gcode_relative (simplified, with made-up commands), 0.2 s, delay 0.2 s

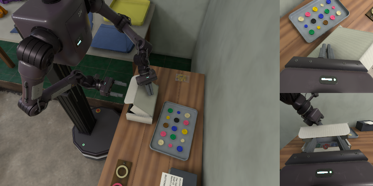R 324 -43 143, 100 2 -7, 2 -100 0, 70. L 486 -20 129, 38 -44 -81, -75 -66 0, 5. Base. Camera 568 -634 997, -14 56 -81, 97 23 0

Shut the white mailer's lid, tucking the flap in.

T1 G91 G1 X10.7 Y0.6 Z-7.6
T2 G91 G1 X-0.2 Y0.4 Z0.1 A0.0 B0.0 C0.0 S7.7
